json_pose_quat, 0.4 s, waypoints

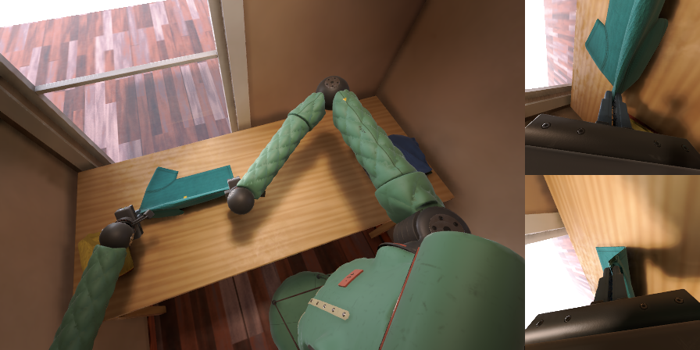R 654 -71 120, 57 -30 -77, -68 36 -64, 4. L 837 267 128, 57 -30 -76, -68 35 -65, 4. Base. Camera 284 154 1001, 33 -34 -88, -72 -69 0
{"right": {"position": [0.654, -0.071, 0.120], "rotation": [0.177, -0.485, 0.805, -0.292], "gripper": 0.004}, "left": {"position": [0.837, 0.267, 0.128], "rotation": [0.178, -0.488, 0.802, -0.294], "gripper": 0.004}, "base": [0.000, 0.000, 0.000]}

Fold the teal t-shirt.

{"right": {"position": [0.633, -0.060, 0.100], "rotation": [0.193, -0.479, 0.795, -0.317], "gripper": 0.000}, "left": {"position": [0.815, 0.279, 0.105], "rotation": [0.194, -0.482, 0.792, -0.322], "gripper": 0.006}}
